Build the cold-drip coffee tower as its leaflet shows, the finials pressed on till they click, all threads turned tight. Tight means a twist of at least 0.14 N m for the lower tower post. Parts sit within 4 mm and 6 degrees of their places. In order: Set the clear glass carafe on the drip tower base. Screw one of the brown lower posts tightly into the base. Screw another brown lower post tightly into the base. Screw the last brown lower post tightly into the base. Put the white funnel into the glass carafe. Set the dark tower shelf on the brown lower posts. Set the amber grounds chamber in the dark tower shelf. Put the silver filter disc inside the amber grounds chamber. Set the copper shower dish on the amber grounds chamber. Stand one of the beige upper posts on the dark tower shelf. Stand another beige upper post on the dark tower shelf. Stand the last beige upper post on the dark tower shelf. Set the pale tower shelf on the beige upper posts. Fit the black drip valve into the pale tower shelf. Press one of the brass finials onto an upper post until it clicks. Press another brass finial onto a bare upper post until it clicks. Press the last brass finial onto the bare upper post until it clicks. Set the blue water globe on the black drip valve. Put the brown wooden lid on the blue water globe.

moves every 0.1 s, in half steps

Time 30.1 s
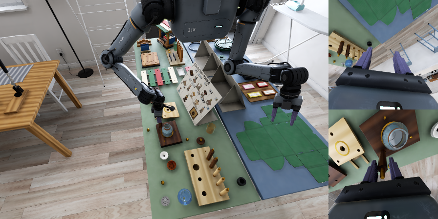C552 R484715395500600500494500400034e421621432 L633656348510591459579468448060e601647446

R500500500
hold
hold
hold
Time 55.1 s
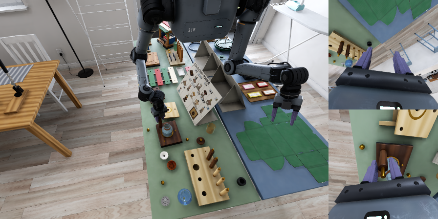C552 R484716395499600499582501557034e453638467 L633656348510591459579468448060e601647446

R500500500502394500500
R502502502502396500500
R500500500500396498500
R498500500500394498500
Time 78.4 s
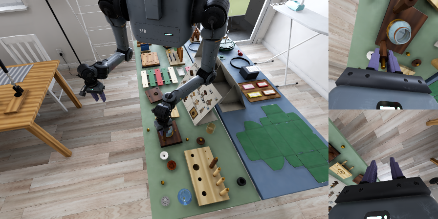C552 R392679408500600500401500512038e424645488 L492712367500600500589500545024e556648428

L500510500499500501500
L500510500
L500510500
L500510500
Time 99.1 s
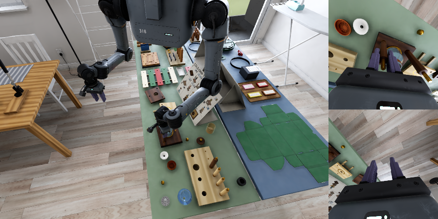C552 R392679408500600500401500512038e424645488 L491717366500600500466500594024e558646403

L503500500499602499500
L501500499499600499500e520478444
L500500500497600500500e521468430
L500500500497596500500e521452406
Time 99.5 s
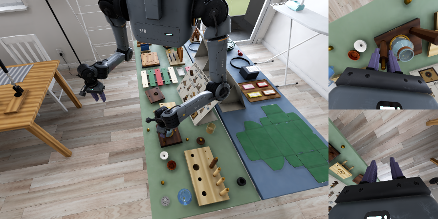C552 R392679408500600500401500512038e424645488 L491717367499600500543500590024e563641388

L501500499499574499500e513452416
L501500499499548499500e506464441
L501500499499524499500
hold
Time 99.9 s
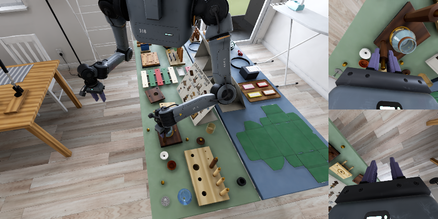C552 R392679408500600500401500512038e424645488 L492717367500600500569500572024e564633375

hold
hold
L501500499500500500500
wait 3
L500500500500498500510
hold
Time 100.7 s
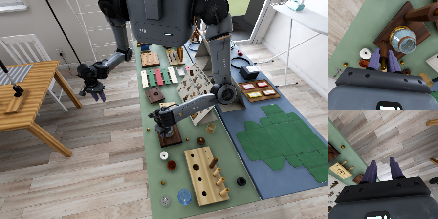C552 R392679408500600500401500512038e424645488 L492717367499600500570500571024e564633375

hold
hold
hold
hold
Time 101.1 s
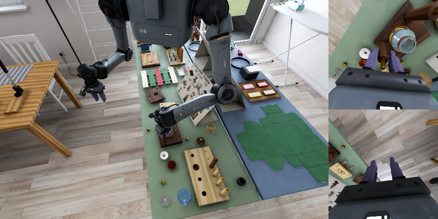C552 R392679408500600500401500512038e424645488 L492717367500600500570500572034e565633375

hold
L500500500
L500500500500492500500
L500500500499474499500e500498497
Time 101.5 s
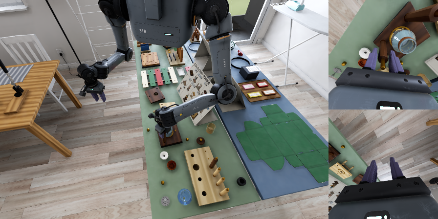C552 R392679408500600500401500512038e424645488 L492717367500600500565500576034e565633375

L500500500499454499500
L499500499499428501500
L500500500500406503500
L500500500501400501500e498526540
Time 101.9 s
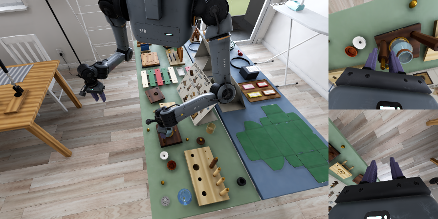C552 R392679408500600500401500512038e424645488 L492717366499600500512501599034e565635378

L500500500500398500500
L500500500500398500500
L500500500500398500500
L500500500500398500500e489522548
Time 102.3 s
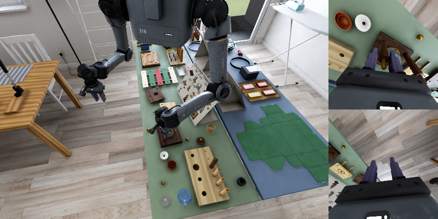C552 R392679408500600500401500512038e424645488 L492717366499600500437500578034e564640387

L499500501500398500500
L500502500500398500500
L500500497500398500500e481522557
L497500500500400500500e475526577
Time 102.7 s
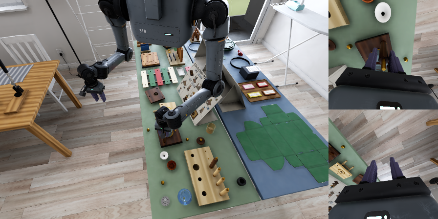C552 R392679408500600500401500512038e424645488 L492717366499600500401499510034e560645399

L497500503500400500500e471524599
L501500501500398500500e481516595
L504500502500398500500
L500498497499398499500
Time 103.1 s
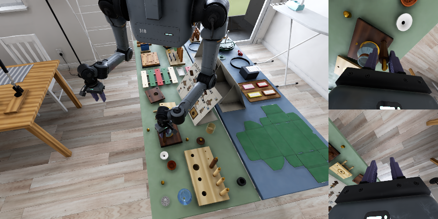C552 R392679408500600500401500512038e424645488 L492717367500600500423500436034e555649418

L497498497499398499500
L499500499499398501500
L500500500499400501500
L500500500500400500500
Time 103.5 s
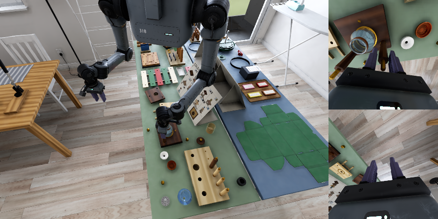C552 R392679408500600500401500512038e424645488 L492717366500600500491500400034e556649424

L499498501500400500500
L500498500500400500500
L501500499500398500500
L499500499499400501500
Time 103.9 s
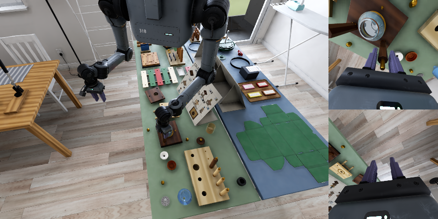C552 R392679408500600500401500512038e424645488 L492717366499600500565500424034e556648428

L499500501499410499500
L501500501500434500500
L501500499500460500500
L500500500500482500500
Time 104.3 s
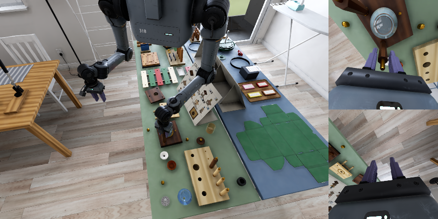C552 R392679408500600500401500512038e424645488 L492717367500600500591500458034e556648429

L499500499
hold
hold
L500500500500502500466
hold
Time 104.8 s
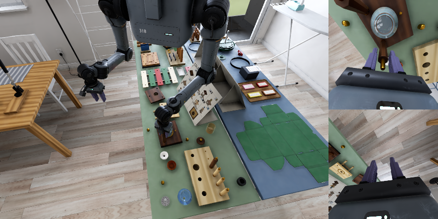C552 R392679408500600500401500512038e424645488 L492717366500600500591500459034e556648429

hold
hold
hold
hold
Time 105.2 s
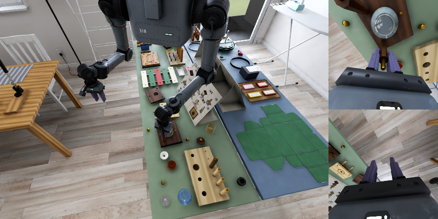C552 R392679408500600500401500512038e424645488 L492717367499600500591500458024e556648429

hold
hold
L500500500500506500500
L500500500500522500500
L501500499500544500500
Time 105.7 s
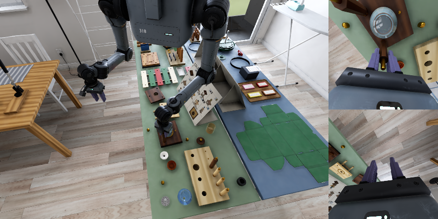C552 R392679408500600500401500512038e424645488 L492717367499600500589500455024e556648429

L501500499500572500500
L501500499499592499500
L501500499499600499500
L501500499499602499500
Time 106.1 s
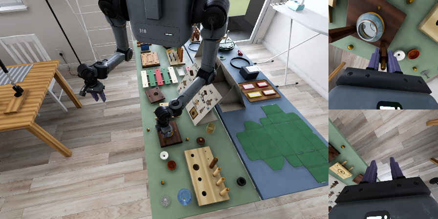C552 R392679408500600500401500512038e424645488 L492717367499600500540500408024e556648428

L500500500499604499500
L500500500499602499500
L500500500497602500500
L500500500497602500500
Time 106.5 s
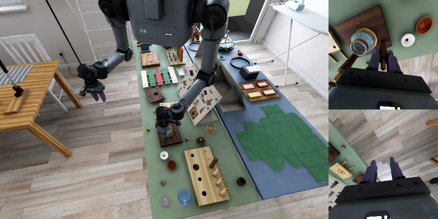C552 R392679408500600500401500512038e424645488 L492717367500600500462500407024e555649423

L500500500497602500500
L500500500497602500500
L500500500497602500500
L500500500497600500500
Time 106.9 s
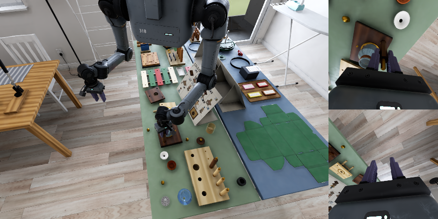C552 R392679408500600500401500512038e424645488 L492717366500600500408500462024e555648415

L500500500499600501500e514494450
L500500500500602500500
L500500500500602500500
L500500500499600501500
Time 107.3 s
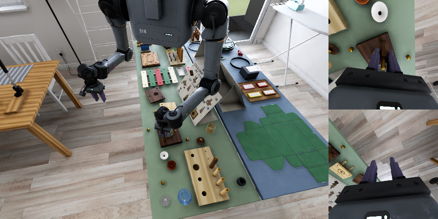C552 R392679408500600500401500512038e424645488 L492717366500600500408500539024e558646402

L500500500497600500500e527478443
L500500500497602500500
L500500500499602501500e518478451
L500500500499600499500
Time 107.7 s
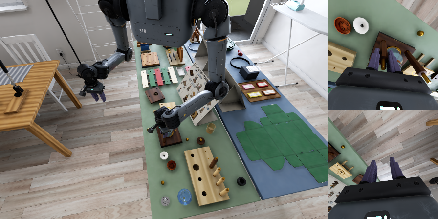C552 R392679408500600500401500512038e424645488 L492717366500600500463500593024e562641390

L500500500497600500500
L500500500499600501500e511478461
L500500500499602499500e506468444
L500500500497590500500e503452425
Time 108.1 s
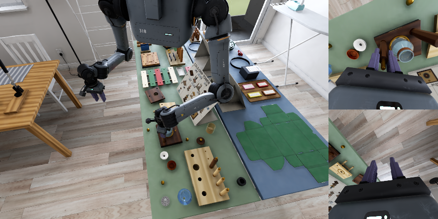C552 R392679408500600500401500512038e424645488 L492717367500600500539500592024e564635379

L500500500500566500500e500452431
L501500499499540499500e494466454
L501500499499518499500
hold
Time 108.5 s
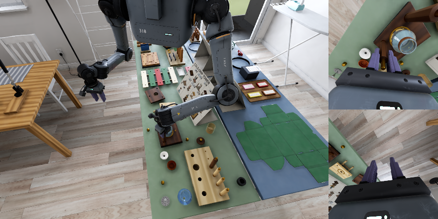C552 R392679408500600500401500512038e424645488 L492717367499600500569500573024e564628368

hold
L501500499499500499510
hold
hold
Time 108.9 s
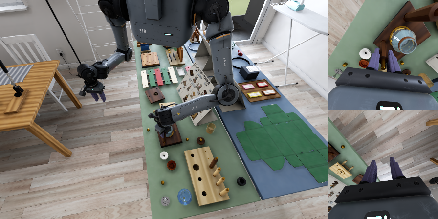C552 R392679408500600500401500512038e424645488 L492717367499600500569500572024e564628368

hold
hold
L496500501
hold
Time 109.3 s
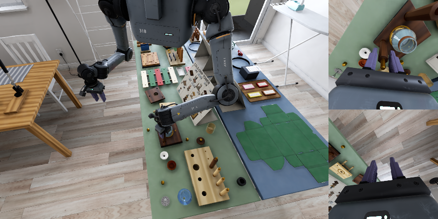C552 R392679408500600500401500512038e424645488 L492717366500600500569500572034e564628368

hold
L499500501499492501500
L499500501500476500500
L500500500500456500500
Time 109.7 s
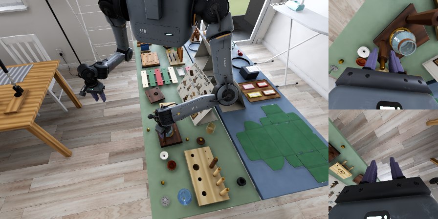C552 R392679408500600500401500512038e424645488 L492717367500600500559500581034e564628369

L499498499500428500500
L500500500501408501500
L500500500500400500500
L500500500500400500500
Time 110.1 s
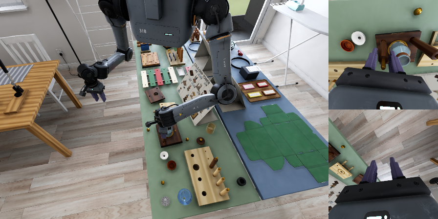C552 R392679408500600500401500512038e424645488 L492717367500600500493500600034e564632374

L500500500499400501500e502526538
L500502500500398500500
L500502500500398500500
L500500497500400500500
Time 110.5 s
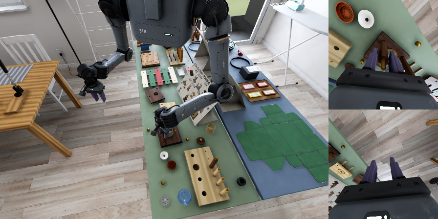C552 R392679408500600500401500512038e424645488 L492717366500600500425500566034e564637382

L500500500500400500500e493522544
L501500501500398500500
L500500503500400500500
L499500499500400500500e484522552
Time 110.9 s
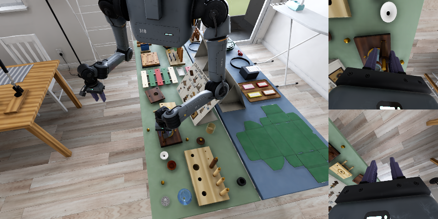C552 R392679408500600500401500512038e424645488 L492717366499600500400499493034e562642392

L499500499500400500500
L499500501500400500500e478524571
L497498500499400501500e472526598
L500500503500398500500
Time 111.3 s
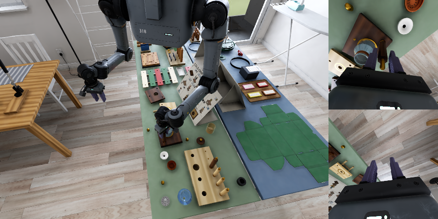C552 R392679408500600500401500512038e424645488 L491717367499600500434499425034e557648409

L504502502501398499500
L500498497499400499500
L500498500499400499500
L500500500499400501500
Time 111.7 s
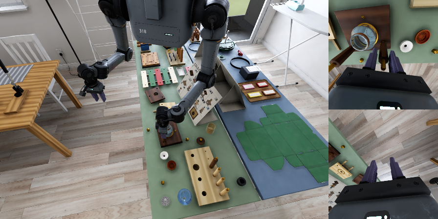C552 R392679408500600500401500512038e424645488 L492717367500600500497500400034e555649420

L499500499499400501500
L500500500500400500500
L499500501500402500500
L500500500499412501500
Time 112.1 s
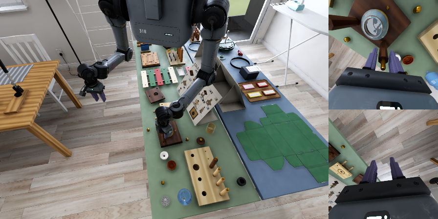C552 R392679408500600500401500512038e424645488 L492717367500600500568500427034e556649426

L500500500499436501500
L500500500500462500500
L499498499500482500500
hold
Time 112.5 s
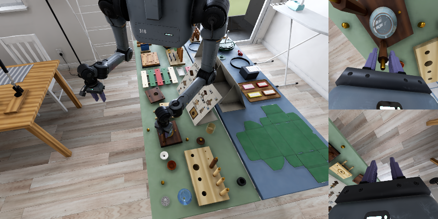C552 R392679408500600500401500512038e424645488 L492717366499600500589500455034e556649428

L500500500
hold
L500500500500502500482
hold
hold
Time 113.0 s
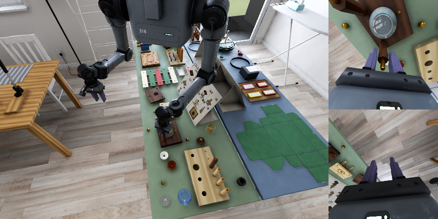C552 R392679408500600500401500512038e424645488 L492717367499600500589500454034e556649428

hold
hold
hold
hold
hold
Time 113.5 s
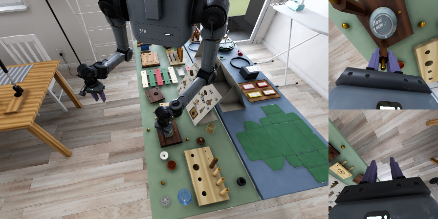C552 R392679408500600500401500512038e424645488 L492717367499600500589500454024e556649428

L501500499499506499500
L501500499499520499500
L501500499500542500500
L501500499500572500500
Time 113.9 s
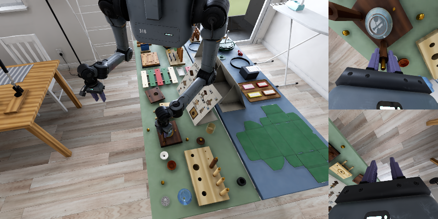C552 R392679408500600500401500512038e424645488 L492717367499600500575500434024e556649427

L500500500499592499500
L500500500499598499500
L500500500499600499500
L500500500499602499500
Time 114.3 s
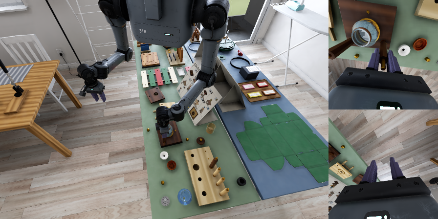C552 R392679408500600500401500512038e424645488 L492717367500600500508500400024e555649423

L500500500499600499500
L500500500497598500500
L500500500497600500500
L500500500497600500500e512494457
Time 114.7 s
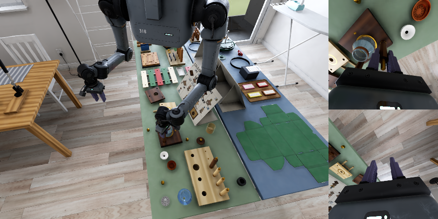C552 R392679408500600500401500512038e424645488 L492717366500600500436500424024e555649415

L500500500497598500500e510496478
L500500500497600500500e509498489
L500500500499600501500
L500500500500600500500
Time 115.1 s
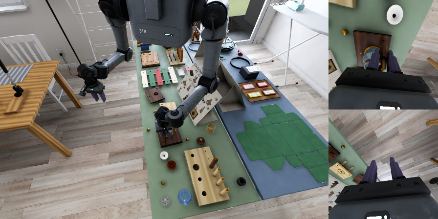C552 R392679408500600500401500512038e424645488 L492717366500600500400500490024e556648409

L500500500497600500500
L500500500497600500500
L501500501500598500500
L501500501500598500500e517478450
